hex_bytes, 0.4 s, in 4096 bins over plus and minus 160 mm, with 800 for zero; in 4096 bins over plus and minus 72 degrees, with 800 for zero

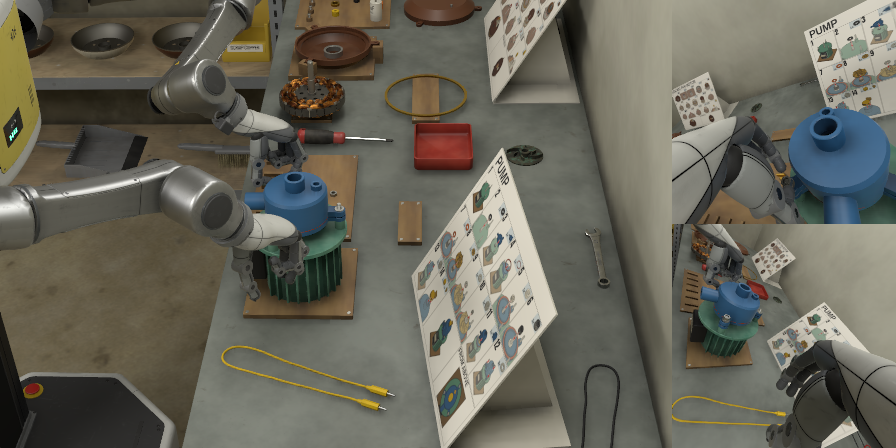R -139 1018 1252, 1 100 0, 75 0 67, 44, tips 14 21 134, 25 80 135, 6 81 135, -11 43 71. L -143 1075 1596, 6 99 -12, -90 0 -44, 9, tips 17 -33 122, 18 -69 124, 7 -47 80, -11 -43 71. Base. Camera 1246, -2 59 81, 100 4 0

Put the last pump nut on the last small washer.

80080080080080080093780080080080080080080080080080080080083D80761B800800800EA3800800800800800800800800800800800800800800800
